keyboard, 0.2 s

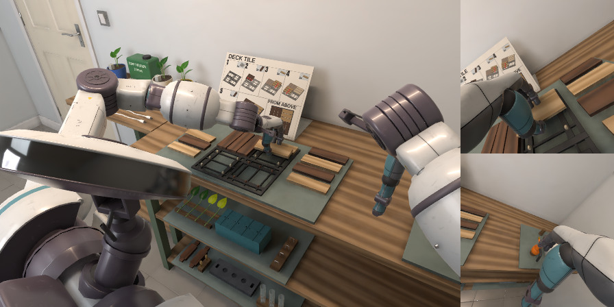R 327 476 504, 0 100 0, 86 0 51, 119, tips 21 -14 152, 30 130 154, 6 130 155. L 121 694 1023, 12 98 17, -56 20 -80, 40, tips 20 -27 153, 29 -87 154, 6 -87 154. Base. Camera 753, -3 57 82, 100 6 0

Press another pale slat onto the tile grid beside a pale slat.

L> f2 w1 x15
